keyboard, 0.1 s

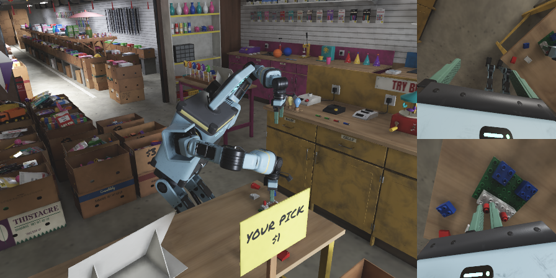R 293 935 1433, 0 100 0, -20 0 -98, 14. L 388 621 1788, 1 100 0, -42 0 -91, 110. Base. Camera 984, -2 38 92, 100 4 0

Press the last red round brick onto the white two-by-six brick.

R> x14
